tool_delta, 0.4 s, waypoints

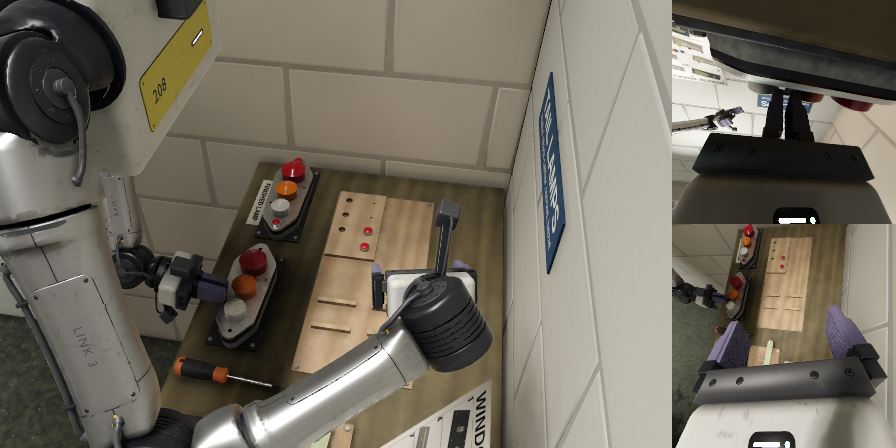R 96 632 546, -5 56 83, 100 1 5, 94. L -228 948 794, 96 20 -19, 19 0 98, 7. Camera 1010, -1 70 72, 100 1 0

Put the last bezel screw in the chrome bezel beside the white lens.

R500500500 L505500501500500500493
